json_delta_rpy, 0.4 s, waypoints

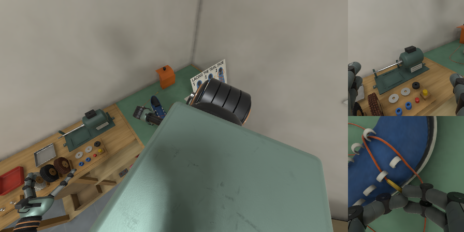R 447 -419 854, -2 -43 -90, -15 89 -42, 0, tips 0 -6 129, 12 4 130, -12 3 130. L 589 134 1075, 62 -76 -19, -78 -59 -20, 126, tips 0 75 145, 12 -74 147, -12 -74 147. Base. Head -62 57. Camera 86 -62 1649, 25 -48 -84, -89 -46 0

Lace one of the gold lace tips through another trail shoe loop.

{"right": {"position": {"x": 13.1, "y": 18.4, "z": -6.3}, "thumb": {"thumb_x": 0.0, "thumb_y": 1.8, "thumb_z": -1.3}, "index": {"index_x": 0.0, "index_y": -1.7, "index_z": -0.9}, "middle": {"middle_x": 0.0, "middle_y": -2.2, "middle_z": -1.4}}, "left": {"position": {"x": -0.2, "y": 0.0, "z": 0.2}, "rotation": {"roll": 0.0, "pitch": -0.1, "yaw": 0.0}}, "base": {"forward": -0.1, "left": -0.1, "turn_left": 0.0}, "head": {"pan": 0.1, "tilt": 0.0}}
